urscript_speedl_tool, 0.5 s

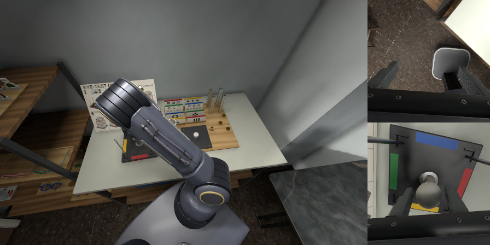R -266 669 418, 0 100 1, 45 1 -89, 57. L -547 428 36, 0 100 0, 74 0 67, 110. Base. Head -42 52. Camera 1601, 0 79 62, 100 0 0

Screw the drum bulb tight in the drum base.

speedl(in_tool([-0.001, 0.000, -0.005, 0.02, -0.01, -2.22]), a=5) # right
rq_move(122) # right
speedl(in_tool([0.000, 0.000, 0.000, 0.00, 0.00, 0.00]), a=5) # left
rq_move(0) # left
set_base([0.000, 0.000, 0.000])
set_head([0.00, 0.00])
